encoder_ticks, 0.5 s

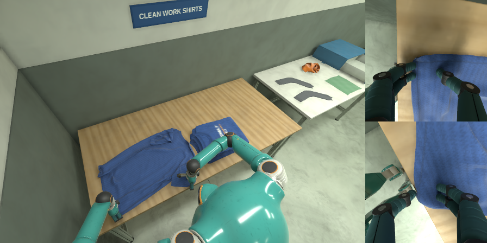R joints 69 31 -72 118 64 -95 126, 306 -20 20, 1 -1 -100, 88 -47 1, 40, tips 0 -29 145, 12 28 147, -12 28 147. L joints 67 87 -82 103 -91 61 30, 407 420 18, 1 0 -100, 100 -4 1, 39, tips 0 29 145, 12 -28 146, -12 -28 146. Torso joints 476. Base. Camera 25 292 1099, 51 -40 -76, -58 -81 4
2834,2398,1228,3387,2777,966,3476,40,0,-29,145,12,28,147,-12,28,147,2814,3035,1117,3217,1008,2740,2384,39,0,29,145,12,-28,146,-12,-28,146,476,0,0,2048

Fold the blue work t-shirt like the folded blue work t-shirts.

2835,2396,1227,3385,2774,967,3476,29,0,-24,145,12,23,147,-12,23,147,2811,3034,1116,3215,1007,2735,2383,31,0,25,145,12,-24,146,-12,-24,146,475,0,0,2048
